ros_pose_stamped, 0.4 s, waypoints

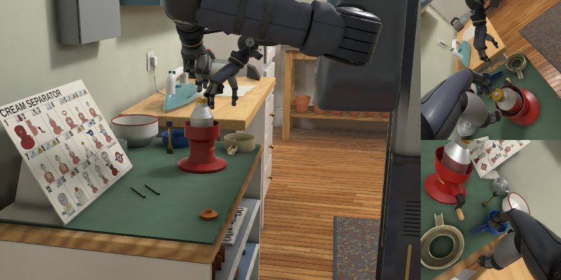R 439 -404 152, -2 -2 -100, 82 57 -3, 67, tips 15 8 125, 23 91 126, 6 88 125, -10 40 65, -22 39 59. L 460 -137 258, 1 0 -100, -5 100 0, 39, tips 15 -20 124, 23 -74 125, 6 -74 125, -10 -41 66, -21 -40 59. Base. Camera 156 1319 517, 18 -95 -27, -98 -19 0
right_pose: {position: {x: 0.4385, y: -0.4045, z: 0.1521}, orientation: {x: -0.465, y: -0.885, z: 0.015, w: 0.002}}
right_gripper: {position: 0.0668}
right_thumb: {thumb_x: 0.0147, thumb_y: 0.0080, thumb_z: 0.1248}
right_index: {index_x: 0.0233, index_y: 0.0914, index_z: 0.1257}
right_middle: {middle_x: 0.0060, middle_y: 0.0882, middle_z: 0.1252}
right_ring: {ring_x: -0.0095, ring_y: 0.0400, ring_z: 0.0655}
right_little: {little_x: -0.0216, little_y: 0.0388, little_z: 0.0590}
left_pose: {position: {x: 0.4603, y: -0.1370, z: 0.2585}, orientation: {x: -0.025, y: 1.000, z: 0.002, w: 0.003}}
left_gripper: {position: 0.0393}
left_thumb: {thumb_x: 0.0155, thumb_y: -0.0195, thumb_z: 0.1241}
left_index: {index_x: 0.0233, index_y: -0.0739, index_z: 0.1252}
left_middle: {middle_x: 0.0065, middle_y: -0.0738, middle_z: 0.1252}
left_ring: {ring_x: -0.0096, ring_y: -0.0406, ring_z: 0.0659}
left_little: {little_x: -0.0211, little_y: -0.0396, little_z: 0.0593}
base: {forward: 0.0000, left: 0.0000, turn_left: 0.000}

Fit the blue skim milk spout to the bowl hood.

right_pose: {position: {x: 0.4583, y: -0.3930, z: 0.1420}, orientation: {x: -0.327, y: -0.944, z: 0.036, w: 0.003}}
right_gripper: {position: 0.0347}
right_thumb: {thumb_x: 0.0147, thumb_y: 0.0238, thumb_z: 0.1244}
right_index: {index_x: 0.0232, index_y: 0.0721, index_z: 0.1253}
right_middle: {middle_x: 0.0060, middle_y: 0.0689, middle_z: 0.1253}
right_ring: {ring_x: -0.0095, ring_y: 0.0400, ring_z: 0.0656}
right_little: {little_x: -0.0213, little_y: 0.0390, little_z: 0.0586}
left_pose: {position: {x: 0.4526, y: -0.0684, z: 0.2583}, orientation: {x: -0.169, y: 0.986, z: 0.001, w: 0.002}}
left_gripper: {position: 0.0396}
left_thumb: {thumb_x: 0.0159, thumb_y: -0.0200, thumb_z: 0.1241}
left_index: {index_x: 0.0232, index_y: -0.0738, index_z: 0.1252}
left_ring: {ring_x: -0.0096, ring_y: -0.0406, ring_z: 0.0655}
left_little: {little_x: -0.0209, little_y: -0.0396, little_z: 0.0593}
